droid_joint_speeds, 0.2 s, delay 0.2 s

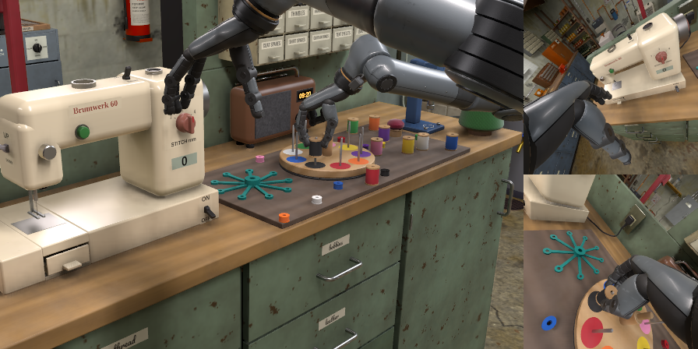R joints 37 50 -37 112 38 -78 44, 617 -168 94, 0 -1 -100, 99 15 0, 21, tips 17 28 123, 25 66 124, 6 66 124, -14 42 57. L joints 75 108 -57 106 -88 70 -147, 527 355 296, 0 0 -100, -98 -21 0, 96, tips 17 13 122, 29 -106 123, 6 -107 125, -18 -107 121. Torso joints 640. Camera -10 1158 538, 47 -81 -34, -86 -50 1

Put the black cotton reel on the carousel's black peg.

[-0.02, -0.02, -0.03, -0.04, -0.04, 0.04, 0.00, 0.79, -0.005, -0.060, 0.015, 0.000, 0.031, 0.005, 0.000, 0.030, 0.010, 0.000, 0.000, 0.000, 0.00, -0.01, 0.00, -0.01, 0.00, 0.00, 0.00, 0.00, 0.000, 0.000, 0.000, 0.000, 0.000, 0.000, 0.000, 0.000, 0.000, 0.000, 0.000, 0.000, 0.000]
